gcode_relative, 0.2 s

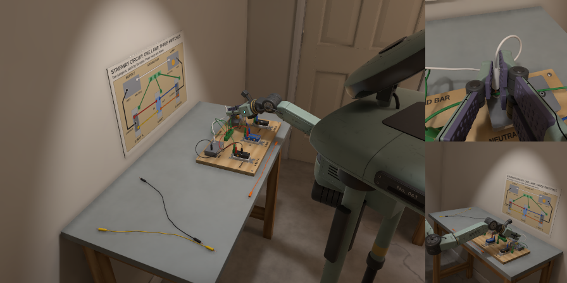R 928 -165 86, 86 24 -46, 27 -96 0, 7. Base. Camera -180 715 823, 69 -48 -54, -58 -81 -2

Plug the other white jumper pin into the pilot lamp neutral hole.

G91 G1 X1.0 Y1.1 Z-2.8 A0.0 B0.0 C0.0 S0.0
